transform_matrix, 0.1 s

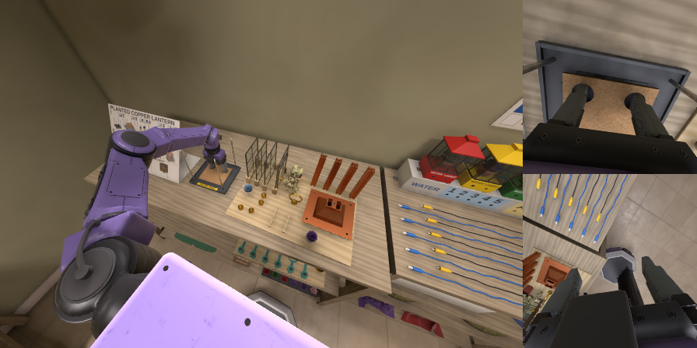R 461 -480 400, 0 0 -100, -71 -71 0, 94. L 559 494 28, 0 0 -100, 10 -100 0, 65. Base. Head 26 50. Camera 120 34 693, 58 28 -77, 44 -90 0
right matrix: 0.707 -0.707 0.002 0.461 -0.707 -0.707 -0.004 -0.480 0.004 0.001 -1.000 0.400; gripper: 0.094
left matrix: 0.995 0.099 0.004 0.559 0.099 -0.995 0.000 0.494 0.004 0.000 -1.000 0.028; gripper: 0.065
base: 0.000 0.000 0.000
head: 0.455 0.873

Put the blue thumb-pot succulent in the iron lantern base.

right matrix: 0.707 -0.707 0.003 0.460 -0.707 -0.707 -0.003 -0.480 0.004 0.001 -1.000 0.400
left matrix: 0.995 0.099 0.003 0.559 0.099 -0.995 0.000 0.494 0.003 0.000 -1.000 0.034
